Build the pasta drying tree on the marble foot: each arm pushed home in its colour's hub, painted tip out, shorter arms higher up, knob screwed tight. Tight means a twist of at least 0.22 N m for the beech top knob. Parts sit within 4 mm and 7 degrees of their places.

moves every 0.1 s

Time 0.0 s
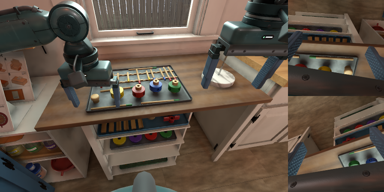C541 R552549313500600499400500500110e615506275 L468571320500600500400500501110e397526294 E500541

hold
R500497500 L500497500
R500491500e500491500 L500491500e500491500
R500483500e500482500 L500483500e500482500
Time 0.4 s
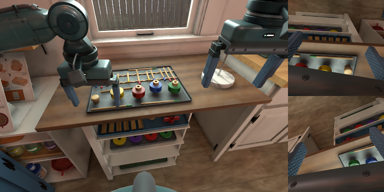C541 R552548313500600499400500500110e615507274 L468570320500600500400500501110e397527294 E500541

R500477500e500478500 L500477500e500478500
R500475500e499478500 L500475500e500478500
R500476500e499478500 L500476500e500478500
R500479500e500479500 L500479500e500479500
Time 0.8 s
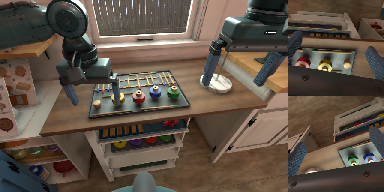C541 R552547313500600499400500500110e615506274 L468569320500600500400500501110e397526294 E500541

R500480500e500480500 L500480500e500480500
R500482500e500481500 L500482500e500481500
R500488500e501483500 L500488500e499483500
L500495500
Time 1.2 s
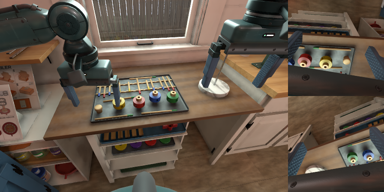C541 R552549313500600500400500500110e615506275 L468571320500600500400500501110e397526294 E500541

R500500500
hold
hold
hold
hold
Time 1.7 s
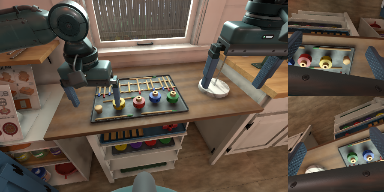C541 R552549313500600499400500500110e615506275 L468571320500600500400500501110e397525294 E500541

B504497497
B510492493
B517487490
B523483486
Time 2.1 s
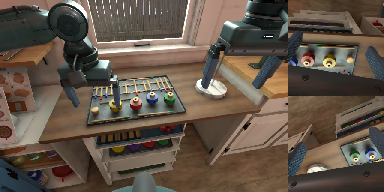C541 R552548313500600500400500500110e616506276 L468571320501600500400501501110e399525296 E500541

B528478482
B532474479
B536471476
B540468474
